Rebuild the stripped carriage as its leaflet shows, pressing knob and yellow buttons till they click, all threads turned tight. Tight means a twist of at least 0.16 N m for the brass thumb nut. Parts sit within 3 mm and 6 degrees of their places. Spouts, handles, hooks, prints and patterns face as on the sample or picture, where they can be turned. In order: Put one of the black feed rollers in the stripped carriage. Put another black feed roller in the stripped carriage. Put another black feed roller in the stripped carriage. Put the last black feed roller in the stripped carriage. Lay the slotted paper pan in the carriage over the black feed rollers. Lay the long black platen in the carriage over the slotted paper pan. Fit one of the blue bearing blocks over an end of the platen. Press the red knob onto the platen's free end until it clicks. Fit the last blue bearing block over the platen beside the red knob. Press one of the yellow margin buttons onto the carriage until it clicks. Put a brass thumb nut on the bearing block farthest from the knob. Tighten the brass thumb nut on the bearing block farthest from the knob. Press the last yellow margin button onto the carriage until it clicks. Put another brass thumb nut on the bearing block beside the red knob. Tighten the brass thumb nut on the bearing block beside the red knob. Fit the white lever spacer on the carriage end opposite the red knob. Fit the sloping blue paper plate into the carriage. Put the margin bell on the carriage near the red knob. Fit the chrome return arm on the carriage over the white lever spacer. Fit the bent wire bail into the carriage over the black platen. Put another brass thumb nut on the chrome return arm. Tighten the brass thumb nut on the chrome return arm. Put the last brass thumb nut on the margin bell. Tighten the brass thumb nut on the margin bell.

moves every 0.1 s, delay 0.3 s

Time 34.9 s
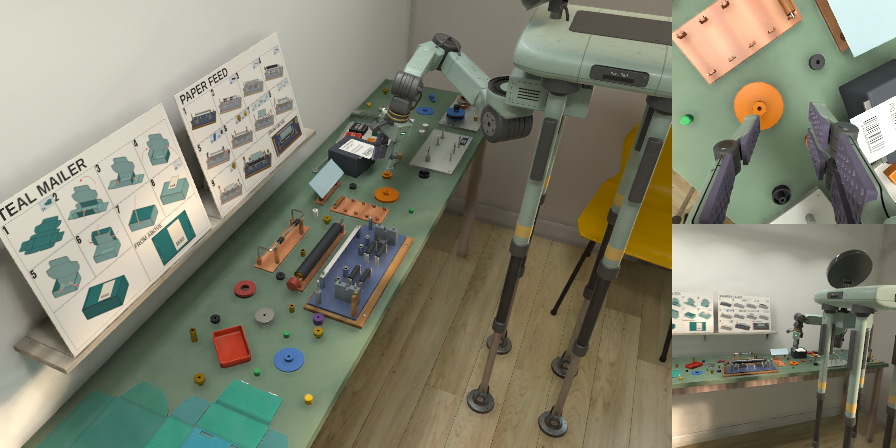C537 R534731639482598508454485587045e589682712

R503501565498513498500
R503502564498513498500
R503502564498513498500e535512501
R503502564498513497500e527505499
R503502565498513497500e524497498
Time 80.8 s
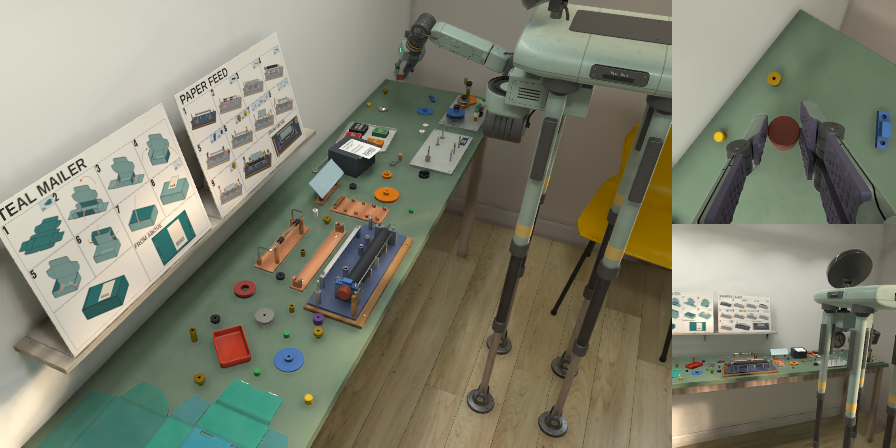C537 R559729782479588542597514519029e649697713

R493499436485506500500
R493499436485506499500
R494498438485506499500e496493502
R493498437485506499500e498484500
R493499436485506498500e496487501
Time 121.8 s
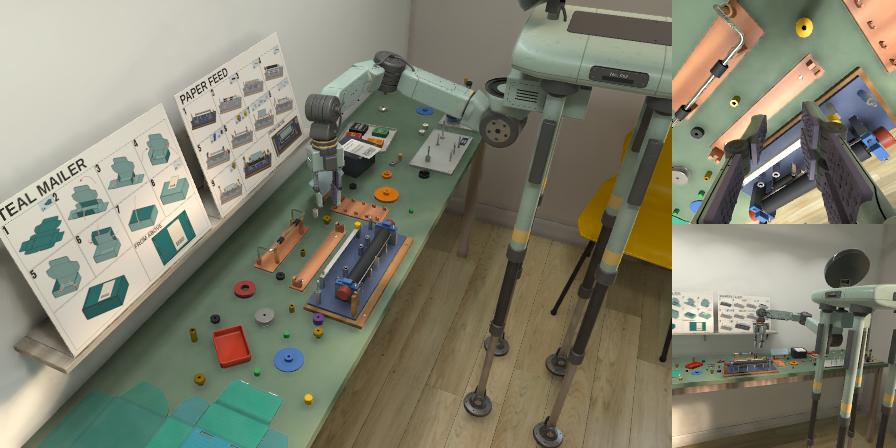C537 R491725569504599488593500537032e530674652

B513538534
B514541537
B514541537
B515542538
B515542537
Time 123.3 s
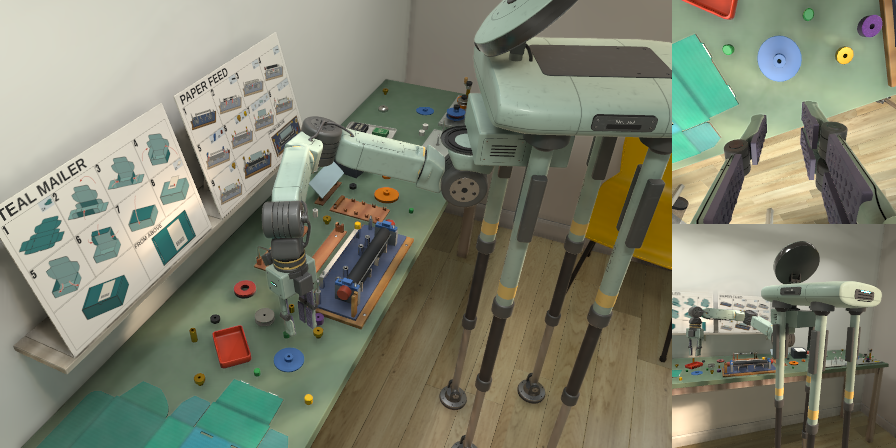C537 R480726458508599491574500568032e487674551

hold
hold
hold
hold
R492501500500495501500
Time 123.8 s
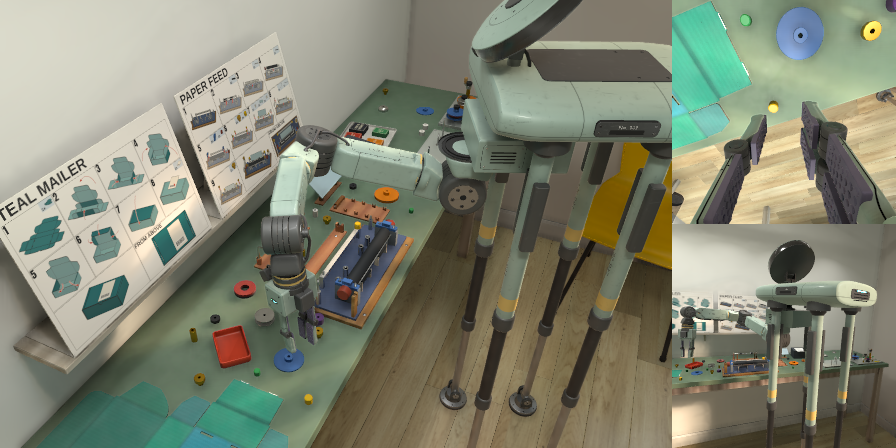C537 R481726452508599491572500569032e486674547

R483503500500490502500
R471508500500482503500
R460512499500476504500
R452515499501471504500
R449516500501469504500
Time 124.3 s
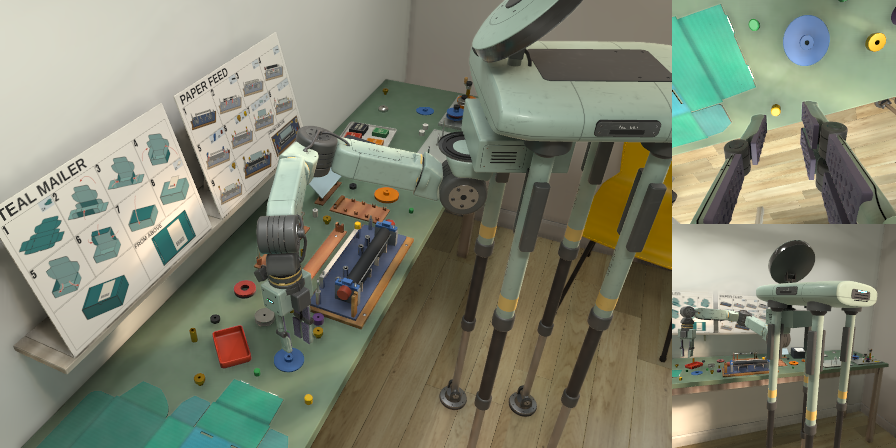C537 R476726452508599492565501576032e485676545

R448516500501468505500
R448516499501468505500
R448517499501468504500
R450518499501469504500
R457520499501473504500
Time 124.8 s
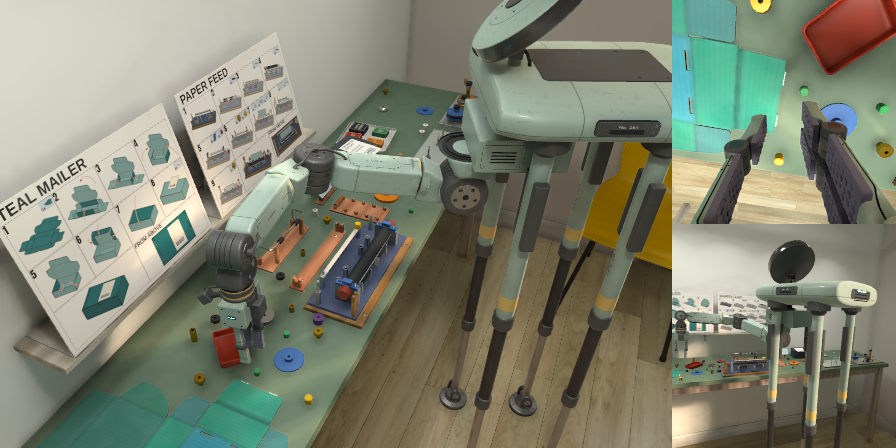C537 R449735452504600496514503599032e485683534

R467521499501480503500
R482519499501489502500
R492515500
R498508500500499502500
hold
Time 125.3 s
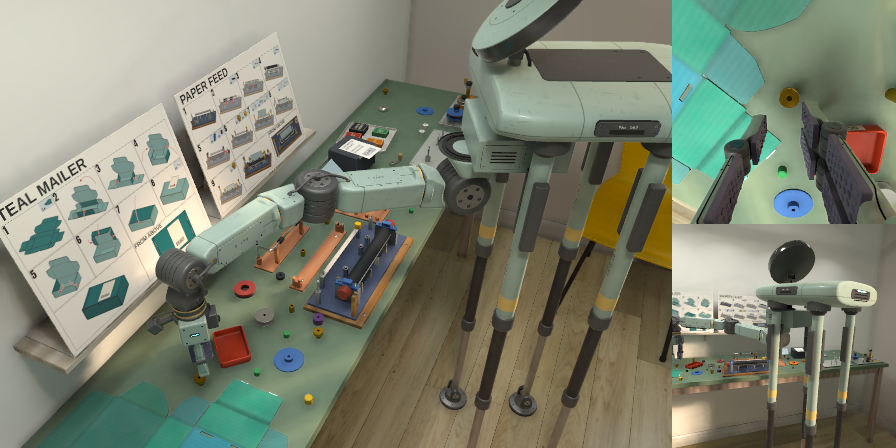C537 R428745451502600500468501595032e488690517

hold
hold
R500500499
R500503500
R500509500
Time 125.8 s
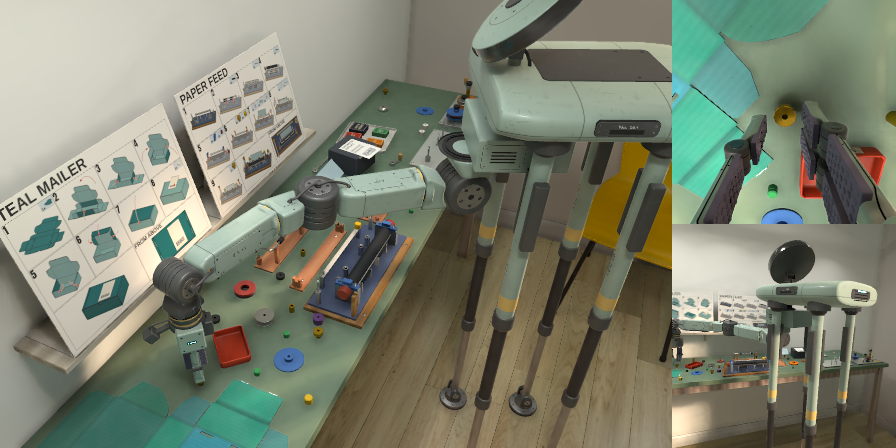C537 R427748451500600500466500594032e488690518

R500513501
R500513500
R500509500
hold
hold
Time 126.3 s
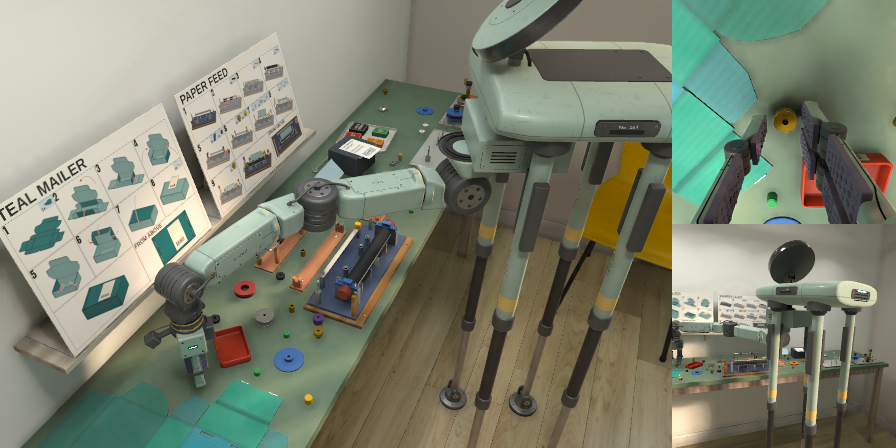C537 R427753452500600500466500594032e488693518

R500500501500500500478
hold
hold
hold
hold
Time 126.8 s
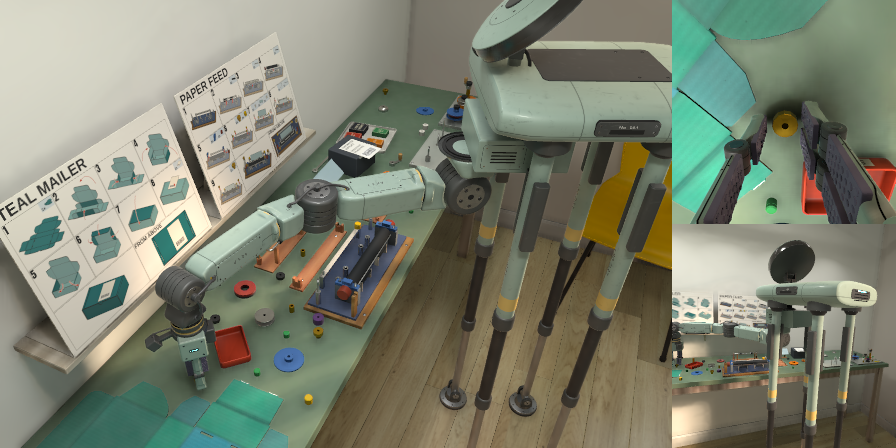C537 R427754452500600500466500594027e488693519

hold
hold
hold
hold
hold
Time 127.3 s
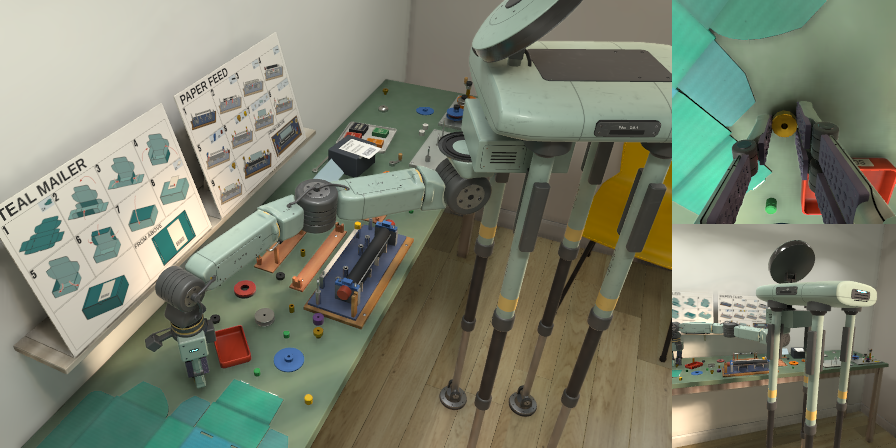C537 R427754452500600500466500594022e488693519

R500491500500499500500
R503481502500496500500
R510472507500485500500
R517470512500475499500
R522473515500469499500
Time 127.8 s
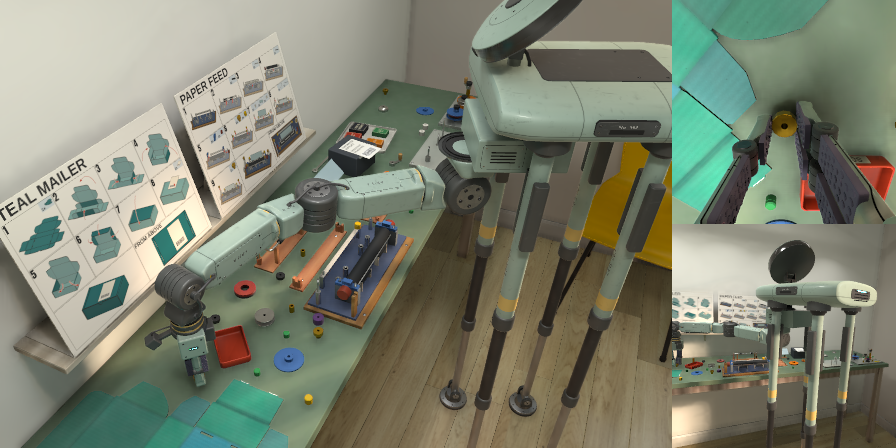C537 R427750452500600500463500593022e487691520

R524479516500466499500
R525483517500464499500
R524486516500466499500
R525488516500465499500
R525489517500464499500
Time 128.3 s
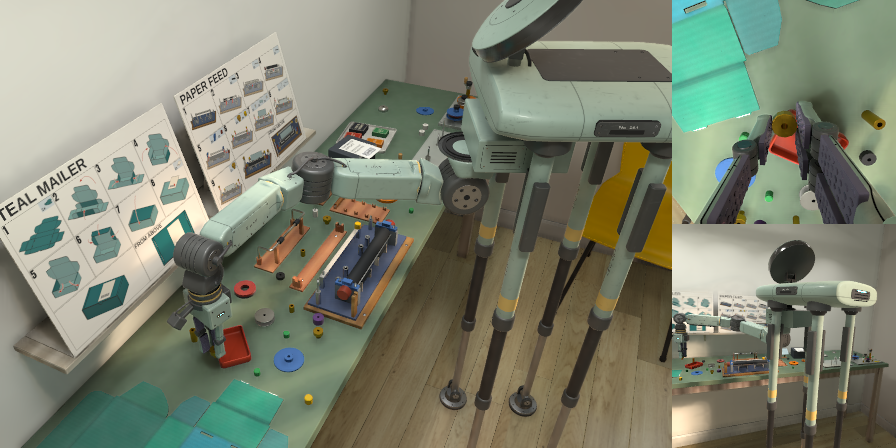C537 R438737460500600500419500558022e484684538

R524490516500465499500
R525491516500465499500
R525492516500466500500
R525492517501465500500e502501522
R523492516501465499500e502503519
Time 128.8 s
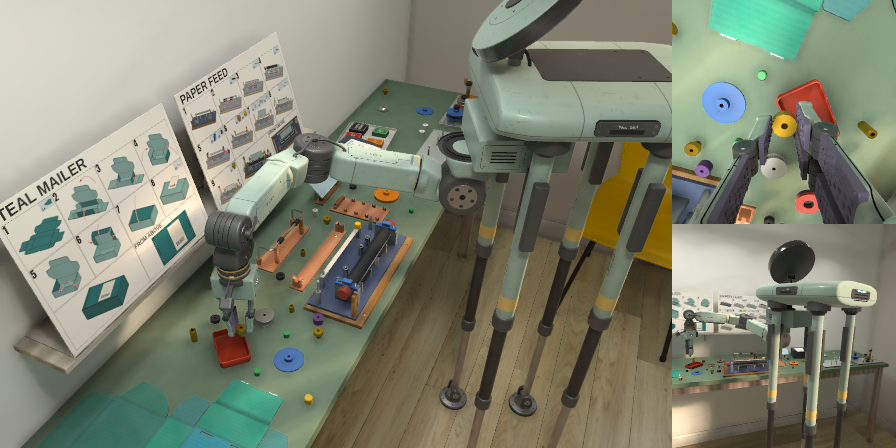C537 R452731469500600499400500497022e484681553

R524493516501464499500e502503520
R524494516500466499500
R525494516500465499500e506493522
R524494516500466499500e507487520
R524493516500465500500e507491519
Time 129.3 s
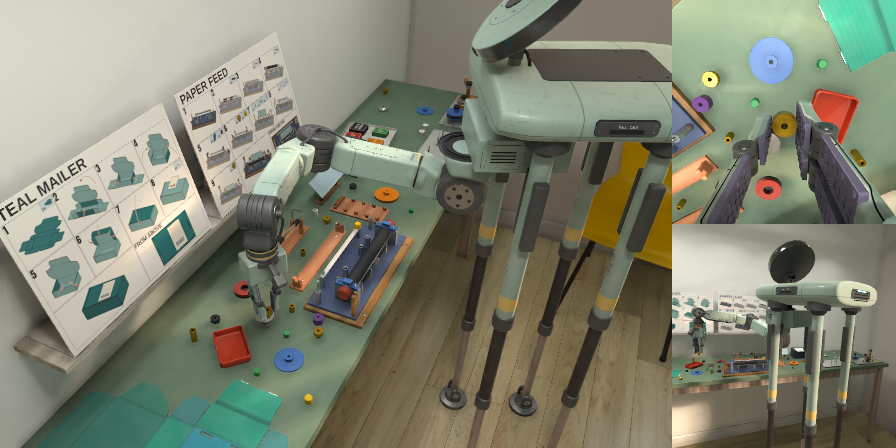C537 R465727478500600500424500436022e486682565

R524493516500465500500e505501517
R524494517501465500500e507495518
R524494517501465499500e509488518
R524494516500465499500
R525495516500465499500
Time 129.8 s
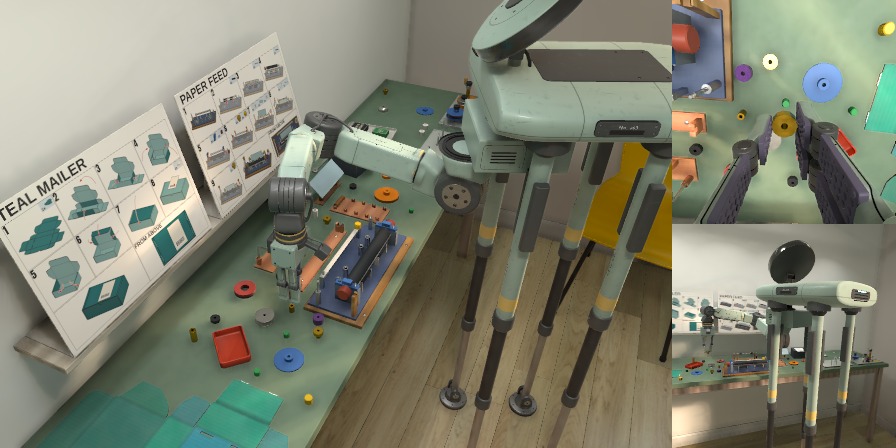C537 R478724487499600500479500402022e490678575

R524497516500465500500e509493517
R524497516501465500500e510491517
R525497517501465500500e507501515
R524499516500466499500e507502516
R524501516500465499500e510497517
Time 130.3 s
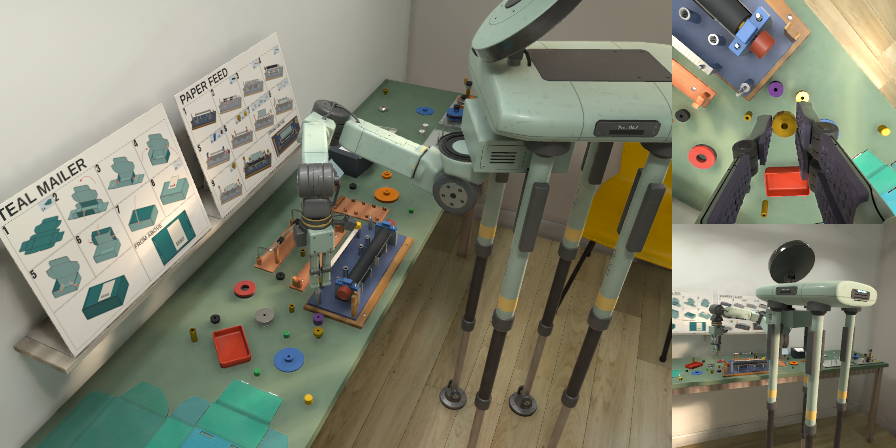C537 R492721496499600500543500410022e494675585

R524503516500466499500e507505515
R523507516500466500500
R521514515500469500500
R517519511501476500500
R510520506501485499500
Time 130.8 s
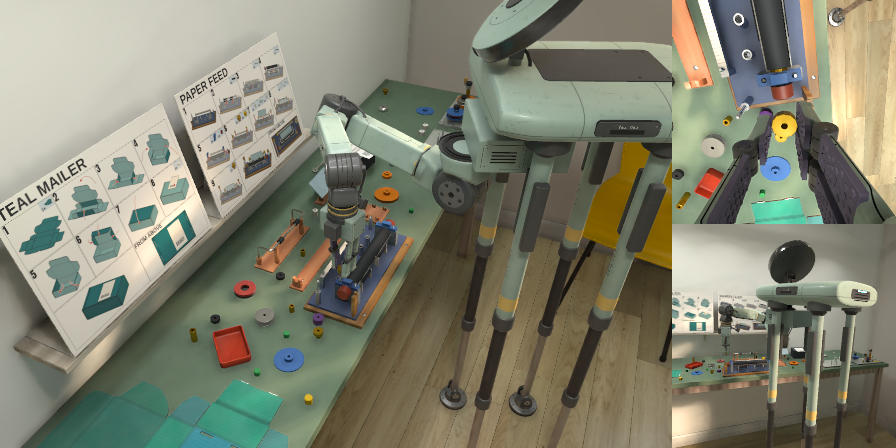C537 R505722505500600499589500455022e498678594

R504517503
R501509501500499500500
hold
hold
R500500500
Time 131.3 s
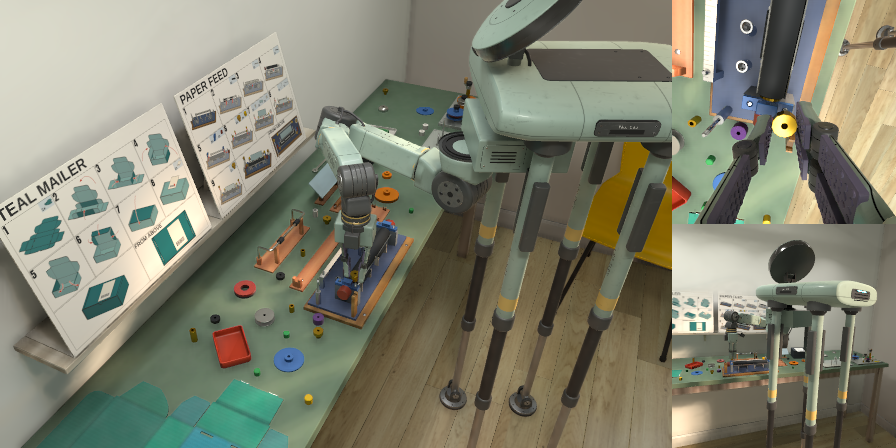C537 R510731508500600500597500478022e498686596

R500501500
R501502500
R501503500
R501505500
R500506500
R500505500
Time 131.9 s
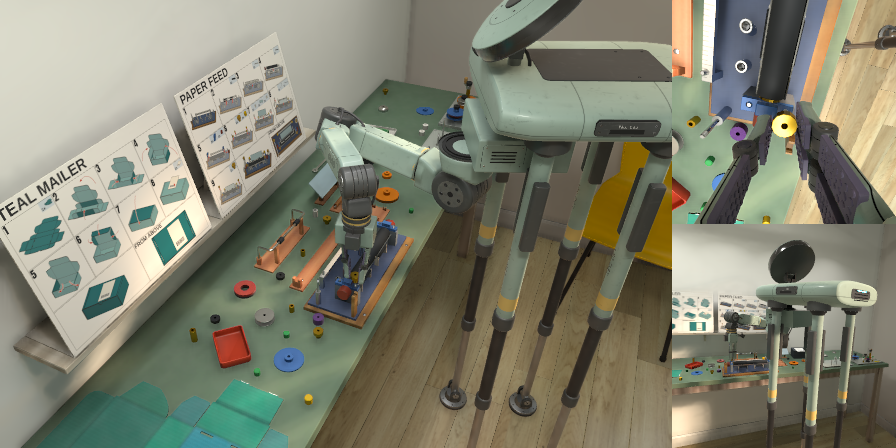C537 R510732508500600500598500478022e498687596

R500505499
R500504499
R500500500
R500499500
hold
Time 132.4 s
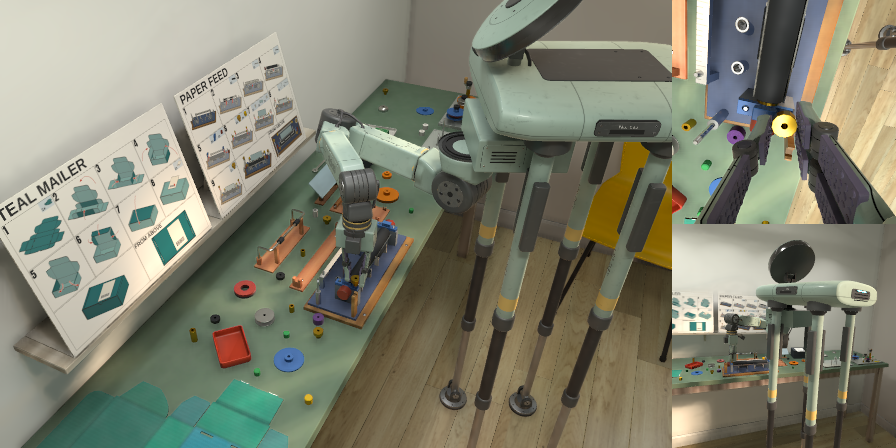C537 R510734508500600500597500478022e498688596

hold
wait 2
R500498500500514500500
R500498500500528500500
R500498500500540500500
R500498500500548500500
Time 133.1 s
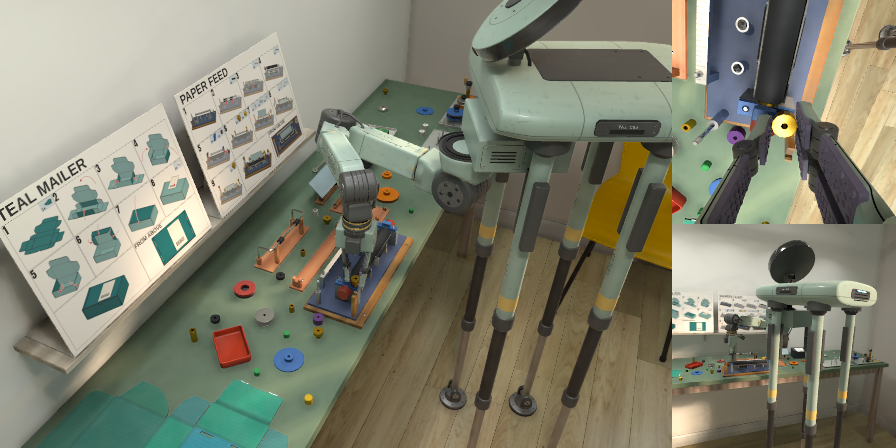C537 R510734508500600500597500475022e498687597

R500498500500552500500
R500498500500553500500
R500498500499553500500
R500498499499553500500
R500498499500552500500
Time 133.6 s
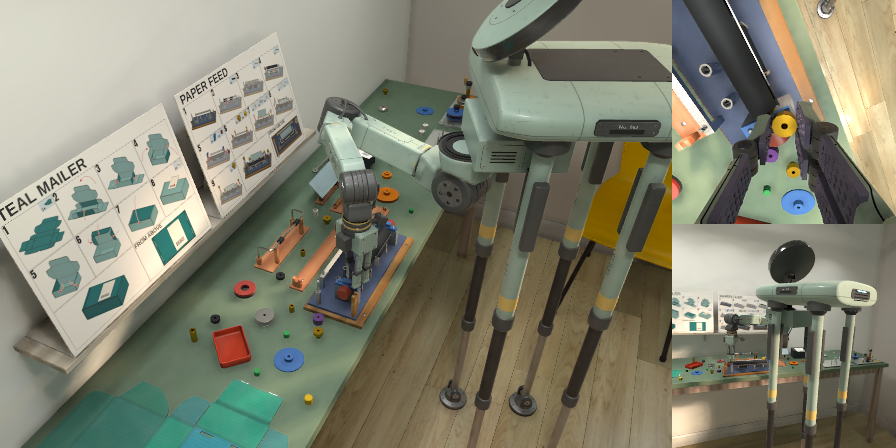C537 R510734508500600500547500412022e501677598

R500498499500553500500
R500498499499553500500e504491501
R499498499499553500500e502498501
R499498499499552500500e499503500
R499498499500554500500e500500501
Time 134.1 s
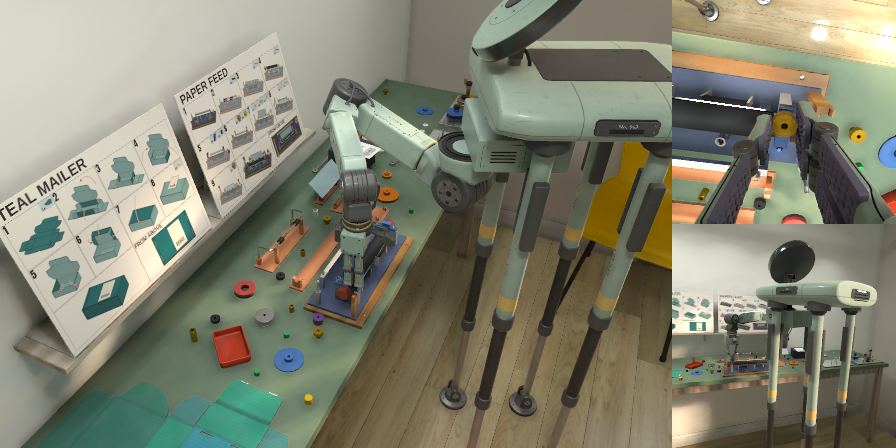C537 R510734508500600500452500412022e505667598

R499498499500553500500e498503500
R499498499499553500500
R499498499499553500500e500500501
R499498499500553500500e501497500
R499498500500552500500e499503500
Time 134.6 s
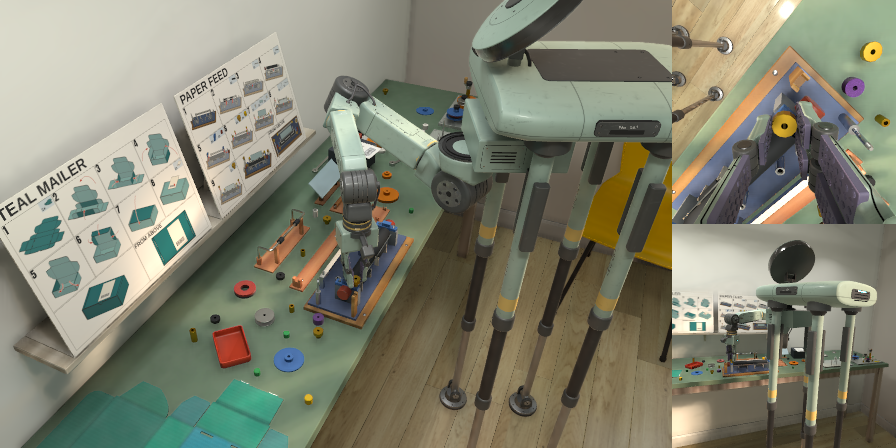C537 R510734508500600500400500492022e505667598

R499498500500553500500e500500501
R499498500500554500500e499503500
R499498500500553500500e500499500
R499498500500553500500e499503501
R499498500500553500500e501498501
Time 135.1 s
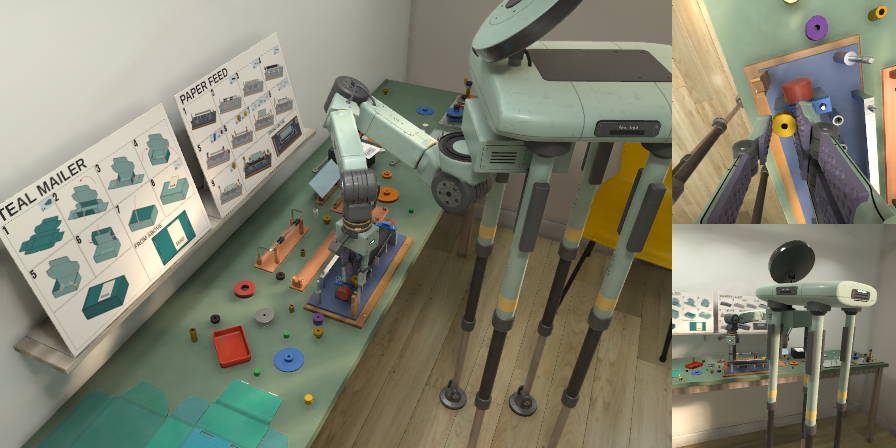C537 R510734508500600500438500579022e505667598

R499497500500552500500e499503501
R499497500500552500500e501498501
R499497500500553500500e501498501
R499497500500553500500e501497501
R500497500500543500500
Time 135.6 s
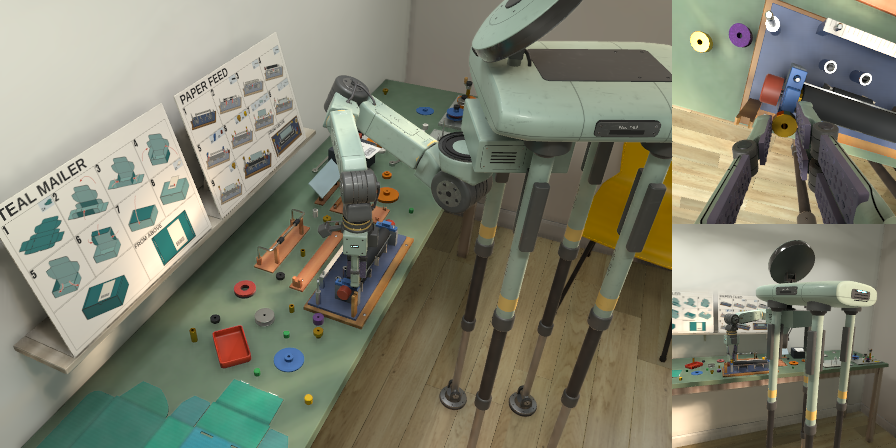C537 R510735508500600500531500595022e505667598

R500497500500534500500
R500497500500519500500
R500497500500506500500
hold
hold
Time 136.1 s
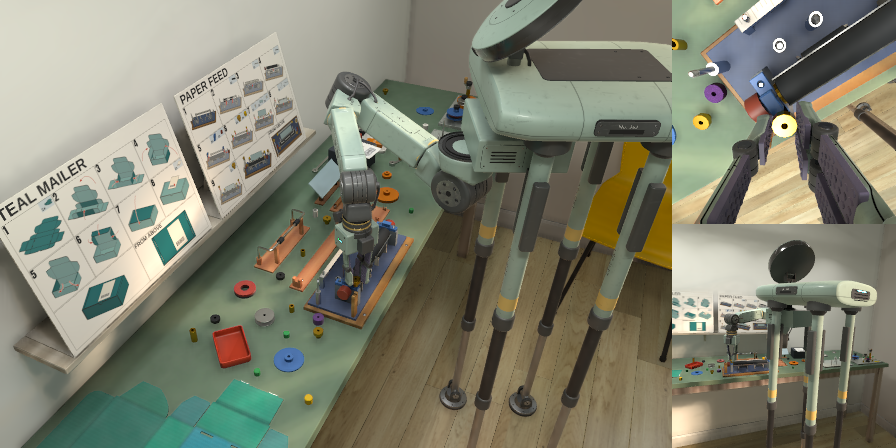C537 R510735508500600500590500544022e507663598

R500500500
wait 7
R500498500500487500510
R500497500500473500507
R500498500500461500500
R500500500500453500500e491522501
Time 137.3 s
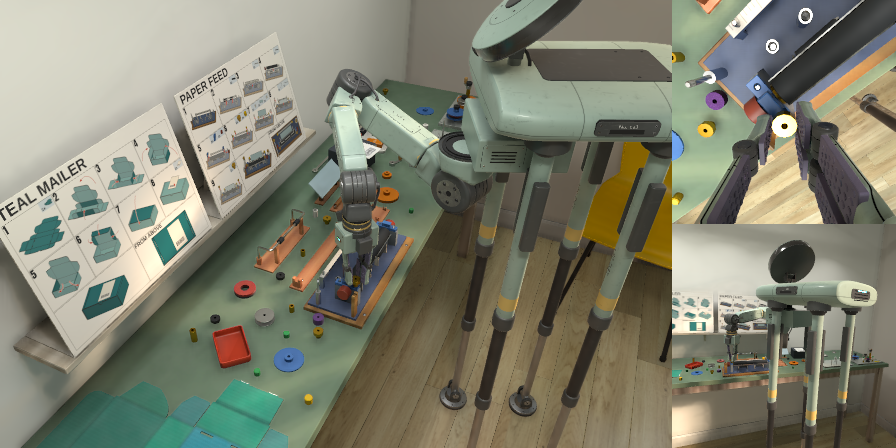C537 R510734508500600500587500549022e506664598

R500500500500449500500
R500500500500448500500
R500500500500450501500e491523498
R500500500500449501500
R500500500500448500500
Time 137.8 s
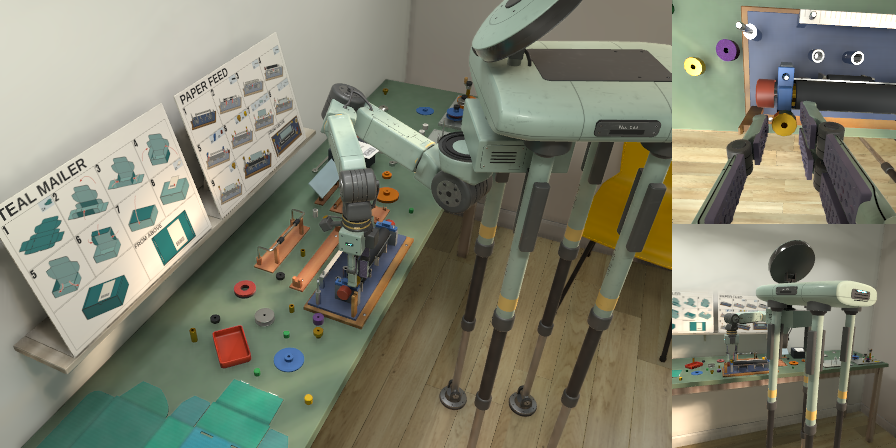C537 R510734508500600500521500598029e502674598

R500500500500448500500
R500500500500449500500
R500500500500448500500e497509498
R500500500500449501500e499501499
R500500500500449501500
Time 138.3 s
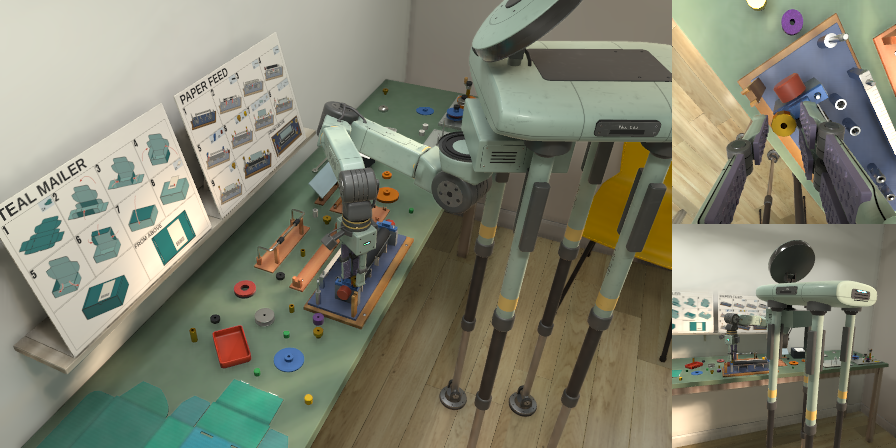C537 R510734508500600500431501573029e499686597

R500500500500449500500e500498500
R500500500500449500500
R500500500500449500500e501496500
R500501500500449500500e501495500
R500500500500448501500
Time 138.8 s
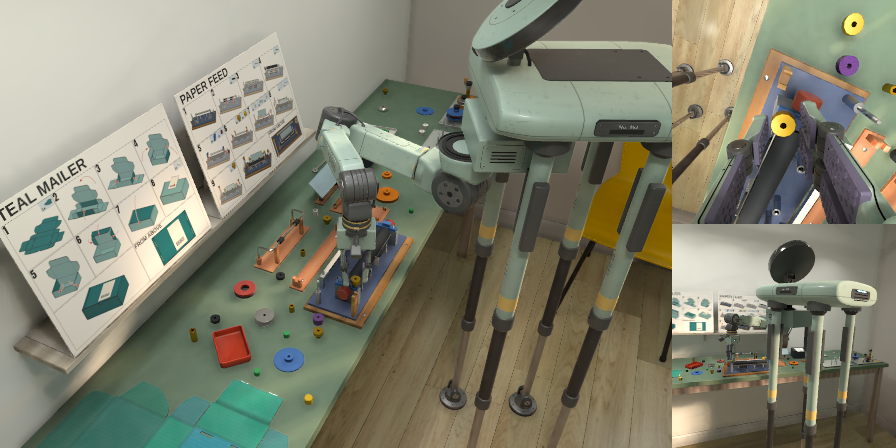C537 R510734508500600500401500485029e498687597

R500500500500449500500e500499500
R500500500500449500500e500498500
R500500500500451501500e499504500
R500500500500457500500e500496500
R500500500500469500481
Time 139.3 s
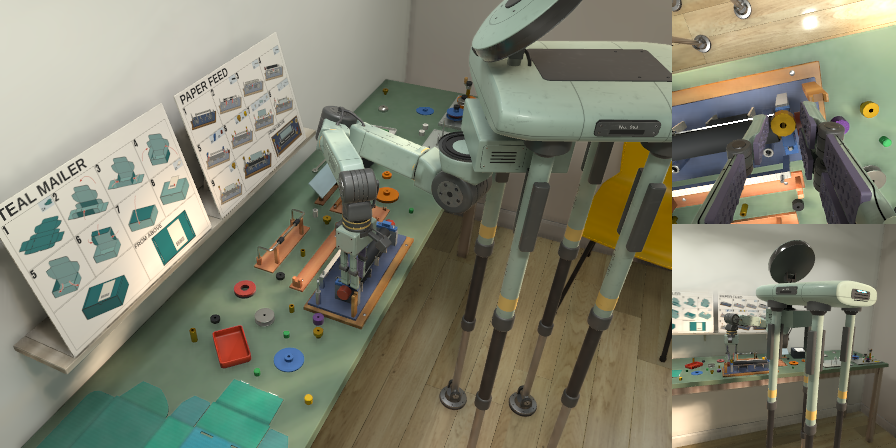C537 R510734508500600500456500410029e499686597

R500499500500494500500e502493501
R500500500500519500500
R500500500500538500500
R500500499500548500500
R500500499500551500500
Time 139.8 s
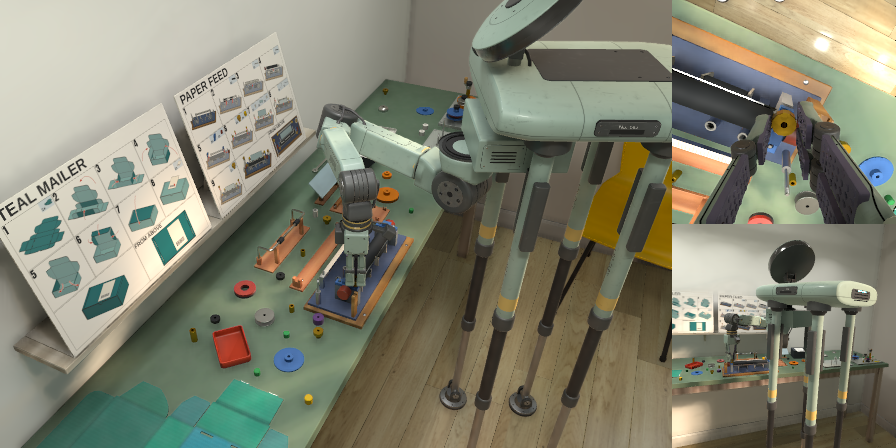C537 R510734508500600500486500401022e499683597

R500500499500551500500
R499500499500551500500
R499500499500551500500
R499500499500552500500
R499500499500551500500e502493500
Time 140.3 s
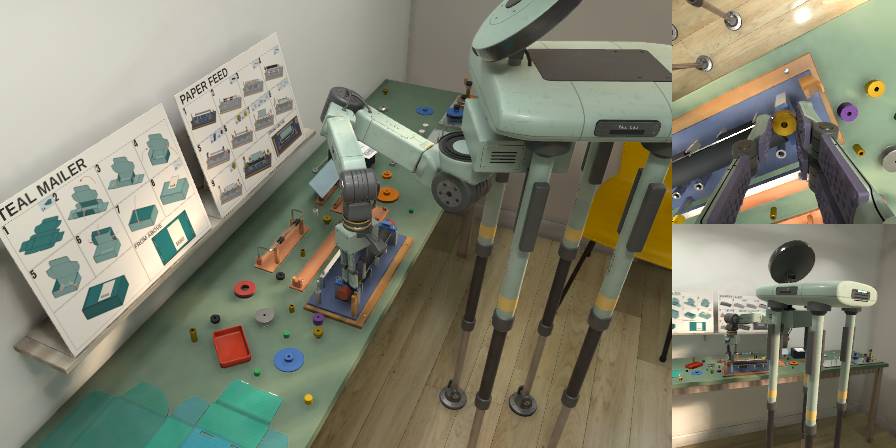C537 R510734508500600500412500453022e503672598

R499500499500552500500e500499501
R499500499500551500500e498504501
R499500499500551500500e500500501
R499500500500550500500e498504501
R499500500500552500500e500500501
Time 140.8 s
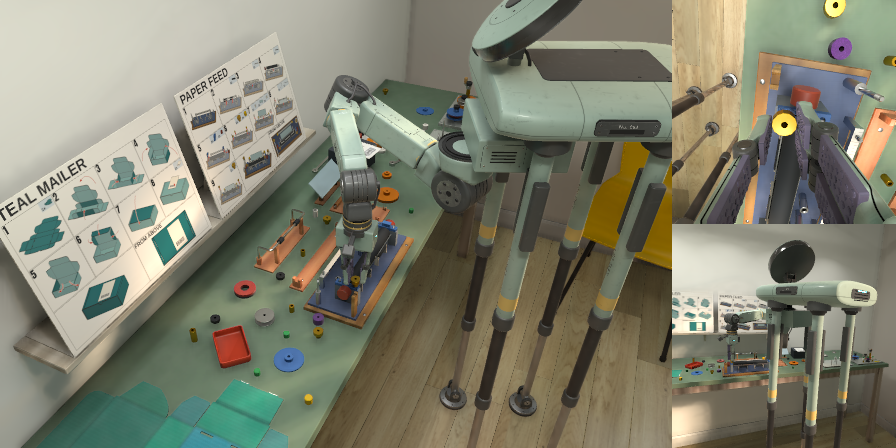C537 R510734508500600500411500546022e505667598

R499500500500552500500e500499501
R499500500500552500500e501498501
R499500500500552500500e499503501
R499500500500552500500e500501501
R499500500500552500500e502496501
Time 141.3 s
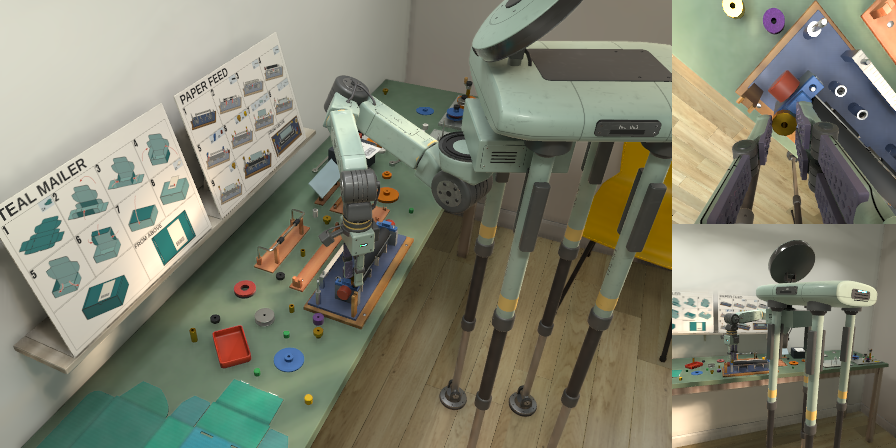C537 R510734508500600500486500599022e505667598

R499500500500552500500e500500501
R499500500500550500500
R499500500500543500500e506486500
R500500500500533500500
R500500500500519500500
